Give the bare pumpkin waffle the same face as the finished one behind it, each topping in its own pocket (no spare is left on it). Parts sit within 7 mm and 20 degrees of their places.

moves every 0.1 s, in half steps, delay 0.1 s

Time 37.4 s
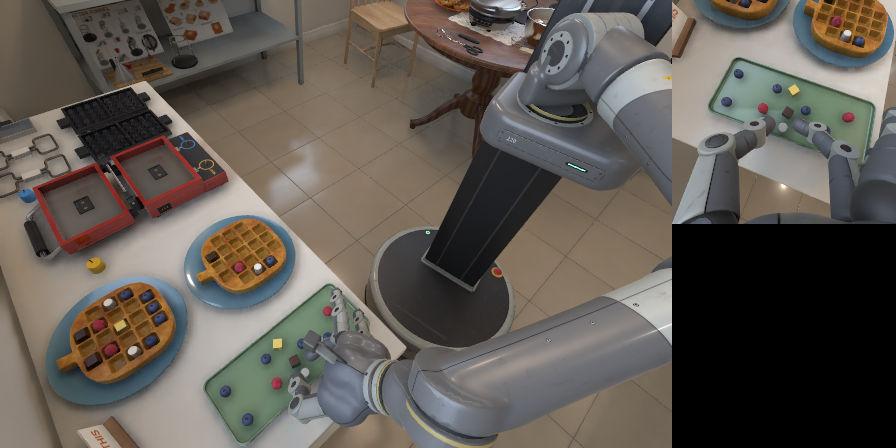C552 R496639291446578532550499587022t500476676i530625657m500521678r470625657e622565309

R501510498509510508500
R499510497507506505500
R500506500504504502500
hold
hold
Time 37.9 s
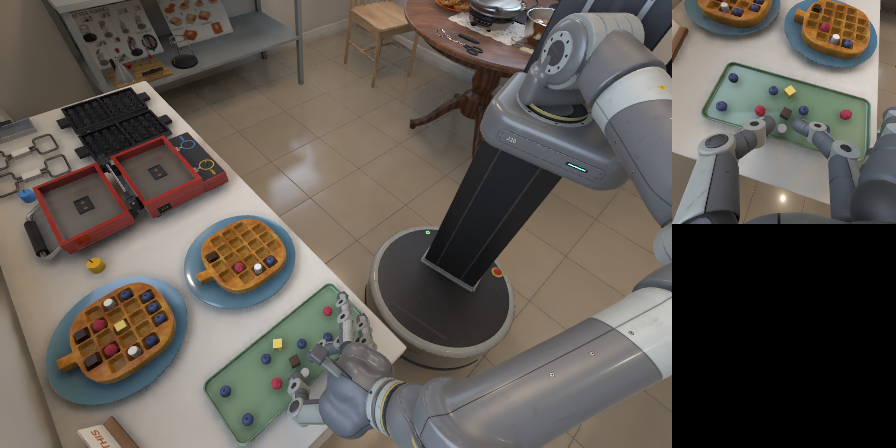C552 R497641290445573540555496583022t500476676i530625657m500521678r470625657e620573309

hold
R500514500
R500528500
R500530500
R500522500
R500516500
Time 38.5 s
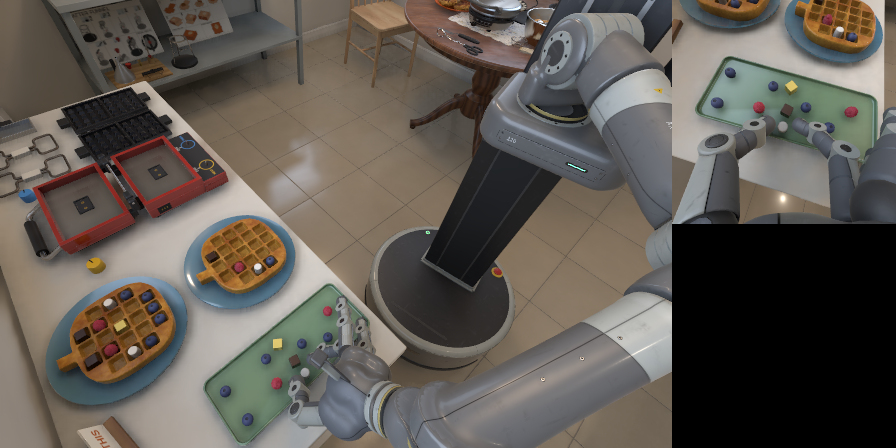C552 R497646290445573540555496583022t500476676i530624657m500521678r470625657e619575310

R500510500
hold
R500500500
Rt500504500m500496500
Rt500505500m500495500
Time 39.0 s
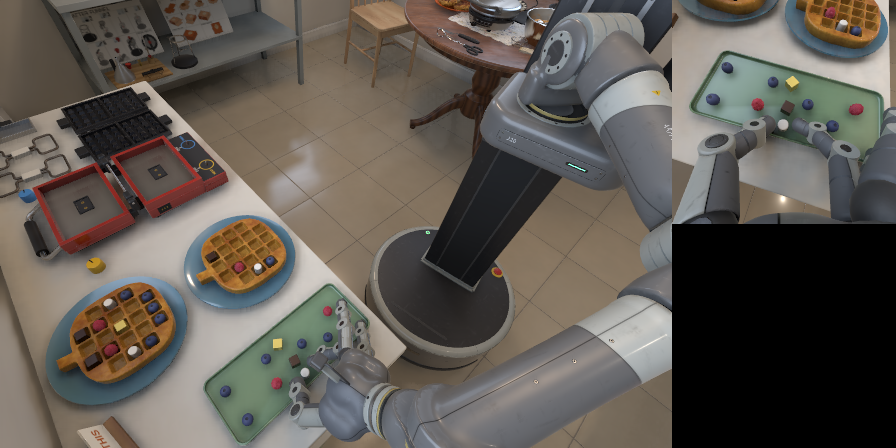C552 R497648290445573540555496583022t500476676i530624657m500521678r470625657e619577310

hold
Rt500505500m500495500
Rt500505500m500495500
Rt500501500m500499500
Rt500502499i500496503m500495498r500496503
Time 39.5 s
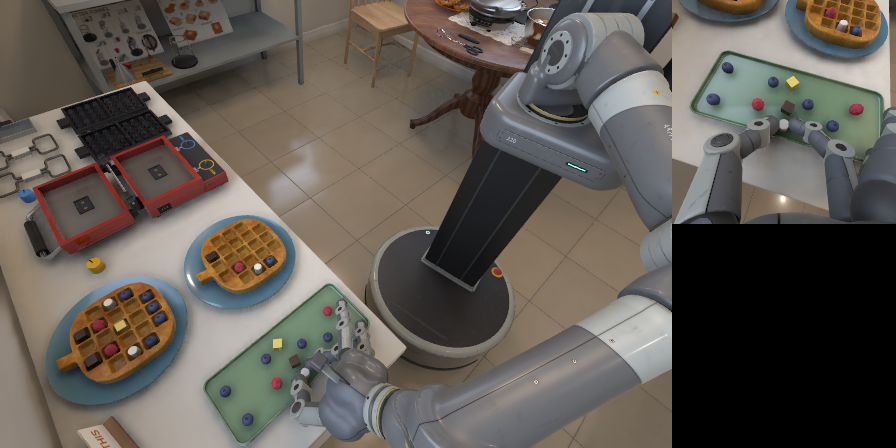C552 R497648290445573540555496583011t500482676i530624657m500516679r470625657e619577310

Ri500493506m500495497r500493506
Rt500505498i500492506m500493497r500493506
Ri500493505m500494498r500492506
Ri500493505m500495499r500492506
Ri500495504
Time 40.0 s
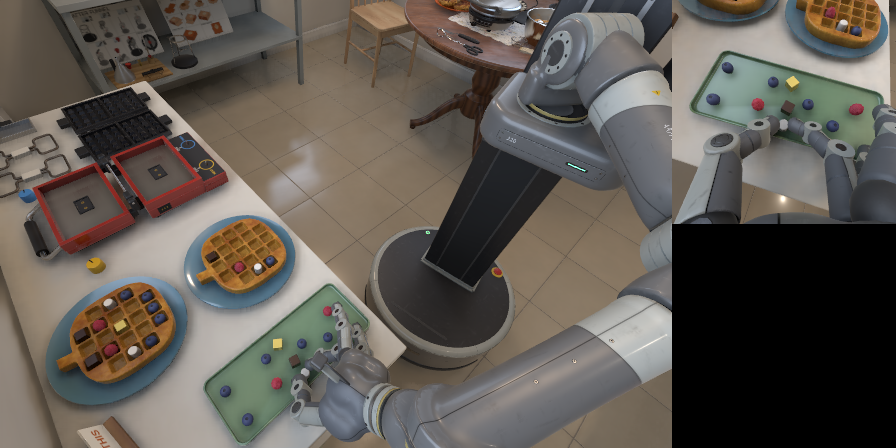C552 R497648290445573540555496583010t500482676i530615664m500515678r470616664e619577310

Rt500504499i500496503r500494504
R500498500i500495503m500494498
R498486499
R497470503499498502500
R490454518500496500500
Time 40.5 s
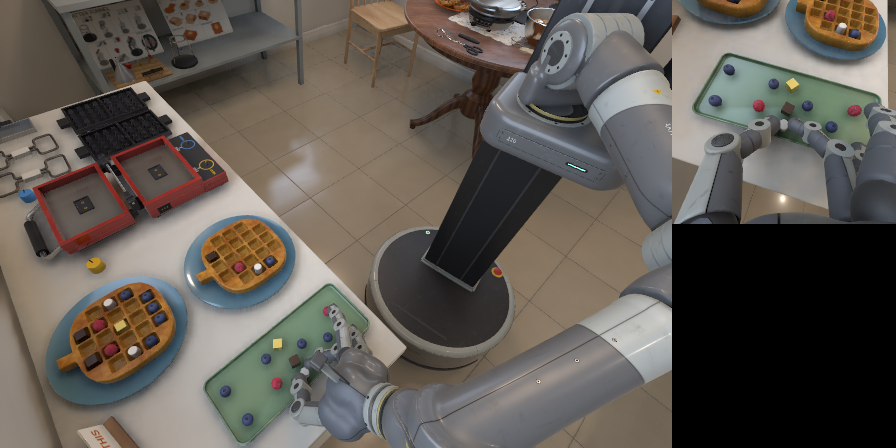C552 R496647290445573540555496583009t500483676i530609668m500515678r470609668e619576310

R481448533500492500500
R465454557500488500500
R454466578500484500500
R447478588500482500500
R444486591500482500500
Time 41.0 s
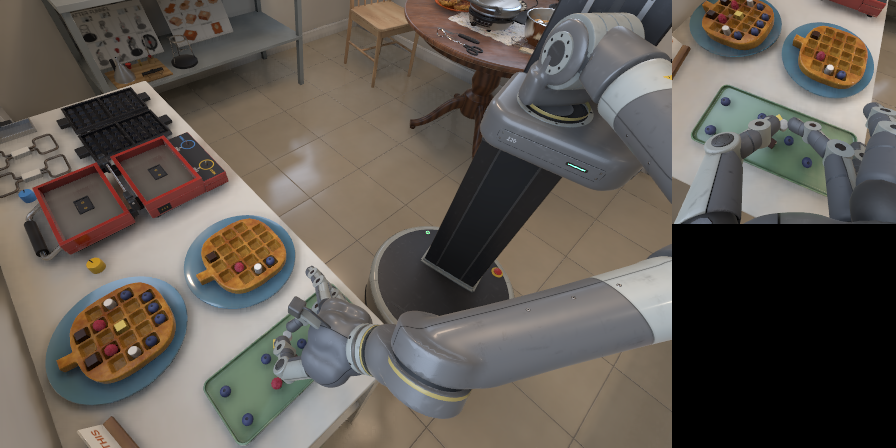C552 R487635305440573533545496589009t500483676i530608669m500515678r470609669e622565309

R444490591499482502500
R444494589499480502500
R447498588500480500500
R448500586500480500500
R457502571500484500500
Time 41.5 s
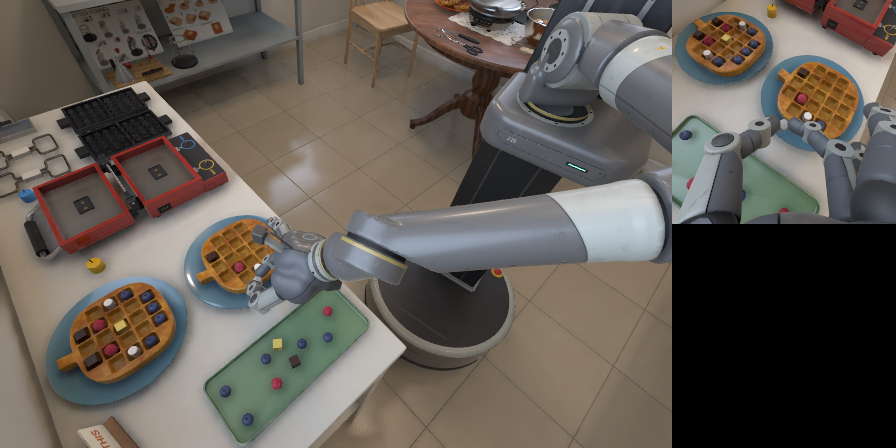C552 R473633327436573522529497596009t500483676i530608669m500515678r470609669e609545311

R466502555500490500500e425426538
R471502547500490500500e422426549
R472504545500490500500e405406575
R474504545500492500500e397404593
R477502538498494499500e404420598
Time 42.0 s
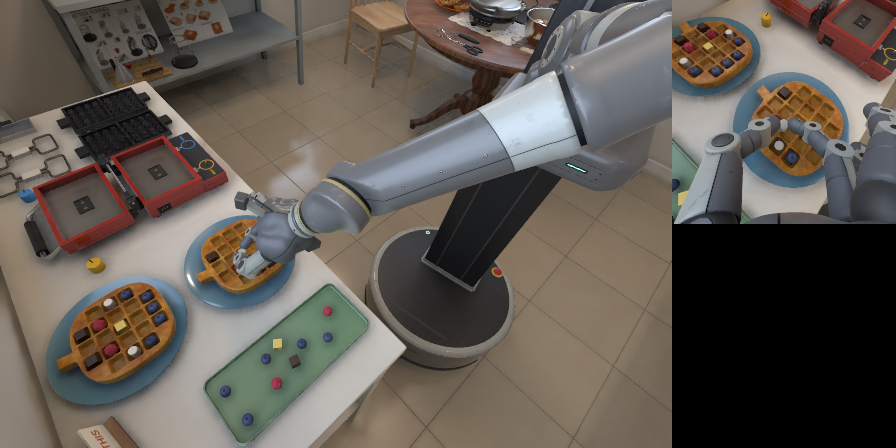C552 R462634344433573514517496599009t500483676i530608669m500515678r470609669e585520324

R478500532498494499500e420442590
R477500534500492500500e435462576
R476504535500492500500e444474570
R471510547498492499500e439482576
R466514553498492499500e433488585
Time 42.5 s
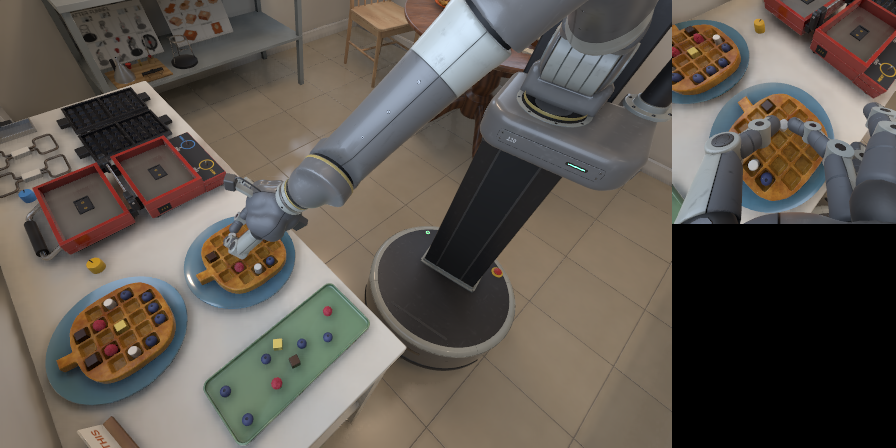C552 R456635354432573510510496599009t500483676i530608669m500515678r470609669e564506347

R473518543498494499500e445496568
R484516528498496499500e465504542
R495510511
hold
hold
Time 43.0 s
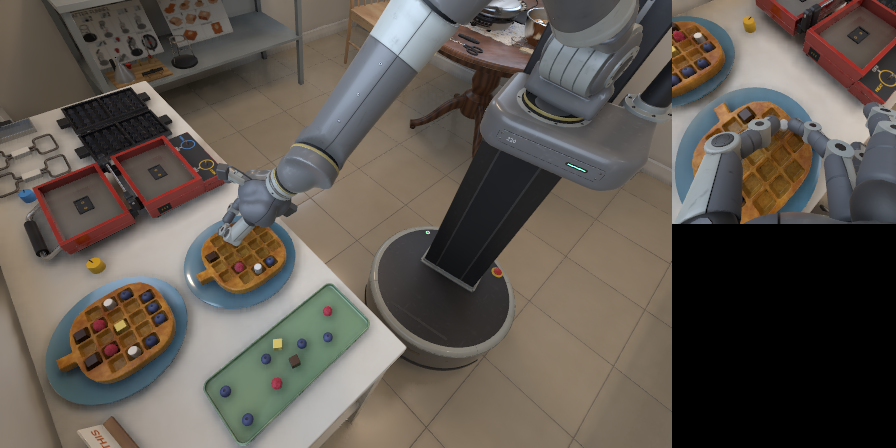C552 R451639362432573506506497600009t500483676i530608669m500515678r470609669e552506361

hold
R500500500
R500506500
R500518500
R502522501
R503516499
R501508498t500502499m500497499
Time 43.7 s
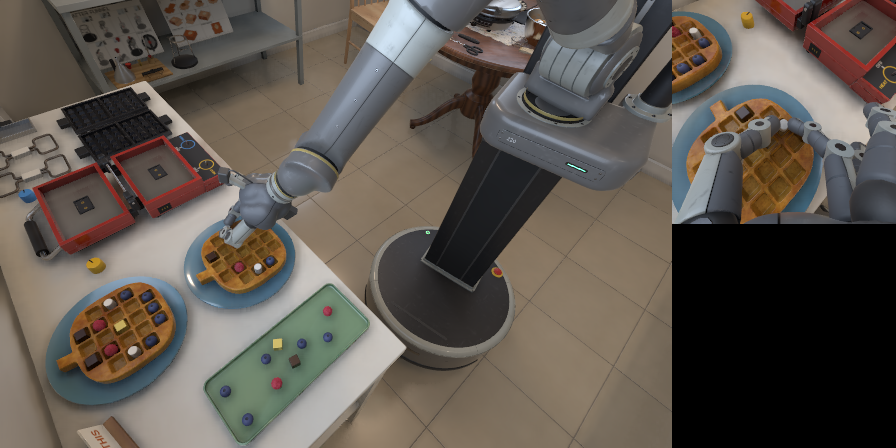C552 R451641363432573507506497600009t500483676i530608669m500515678r470609669e550507361

Rt500499500m500499500
Rt500498500m500502500
Rt500497500m500503500
Rt500497500m500504500
hold
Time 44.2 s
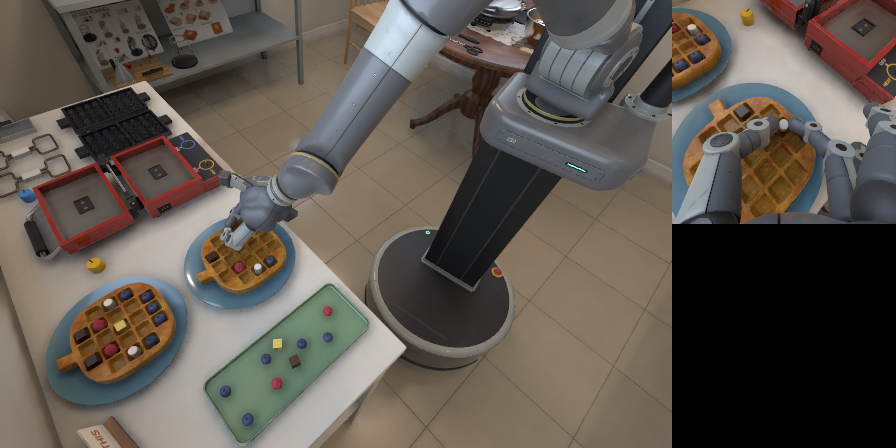C552 R451643363432573506506497600013t500481676i530608669m500517678r470609669e550508361

Ri500507495r500507495
Ri500511493r500511492
Ri500511493r500512491
Ri500508494r500509493
Ri500506495r500506495
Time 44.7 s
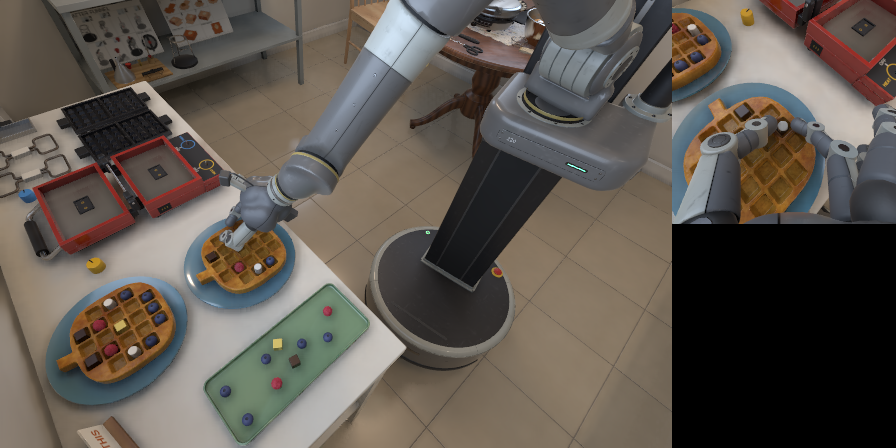C552 R451643363432573506506497600018t500479676i530618662m500520678r470618662e550508361

hold
Rr500502498
R501492498
R503478499i500501499
R510466487500498500500t500498500m500502500
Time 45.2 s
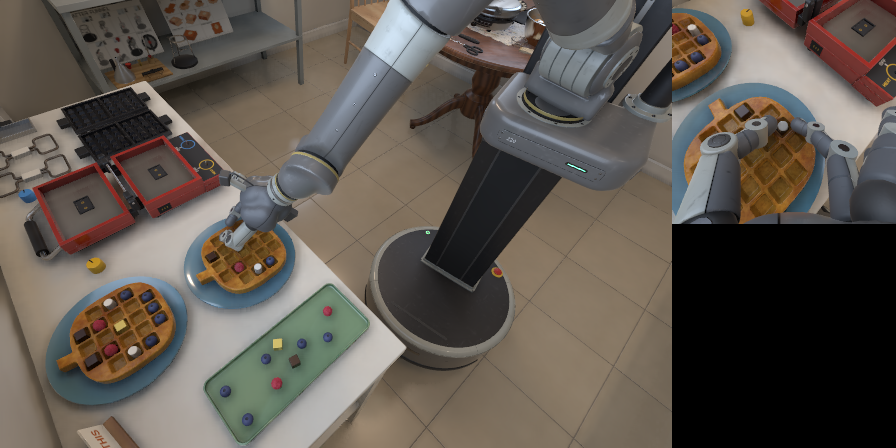C552 R451642362432573506506497600018t500479676i530624658m500520678r470624657e550508361

R521464466500494500500
R535470443502488501500t500498500
R548482423503484499500
R555492412503480499500
R556500409503478499500
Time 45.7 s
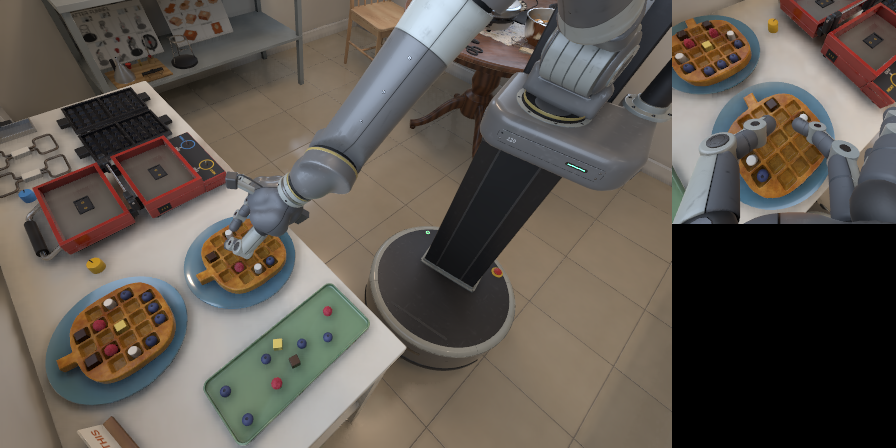C552 R458634350432573501497496600021t500477676i530625657m500522679r470624657e559501357

R555502412502478496500
R555504412502476496500
R556506411501476498500
R556508411501478498500
R556510411502478496500
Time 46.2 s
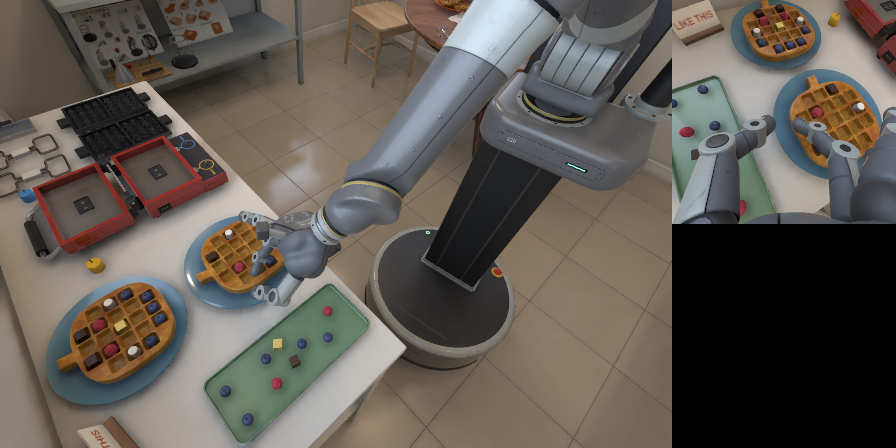C552 R474635325435575488475494597022t500477676i530625657m500522679r470624657e567499352

R553512412502478496500
R550514419501480498500
R543518429500484500500
R532518446500490500500
R520518467
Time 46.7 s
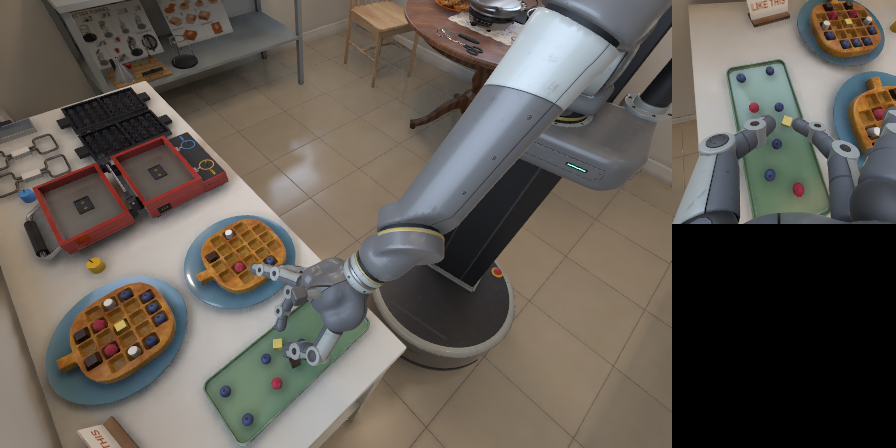C552 R489639302439576477457493590022t500477676i530625657m500522679r470624657e573501344

R511516485500498500500
R502508494
R498500499
hold
hold
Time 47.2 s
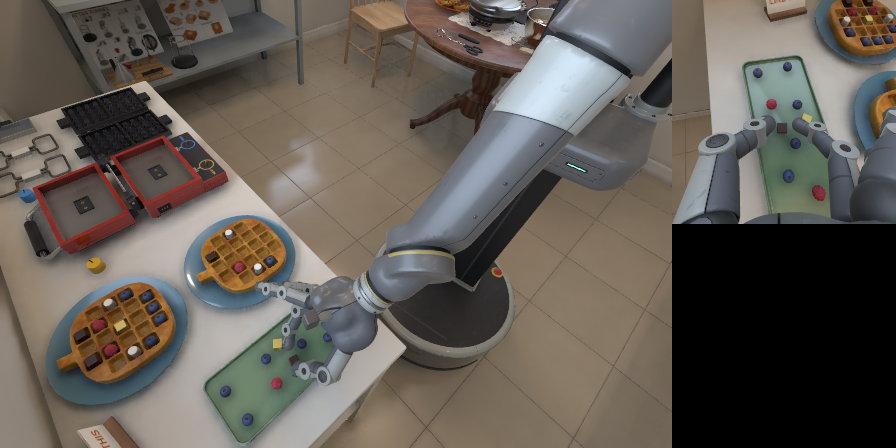C552 R491642297440576476455493589022t500477676i530625657m500522679r470624657e575504341

R499514502
R499526502
R500528500
R500522500
R499516502
